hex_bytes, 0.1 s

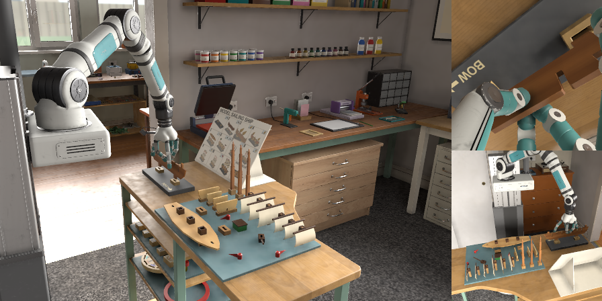R -246 593 1673, 3 100 2, 85 -4 53, 2, tips 0 -9 145, 89 -29 145, 6 7 146, -6 7 147, -89 -29 145. Base. Camera 703, 0 31 95, 100 -2 0

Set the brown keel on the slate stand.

8067FB82D7EF7FC807EB4800800800800800800800800800800800800800800800800800800
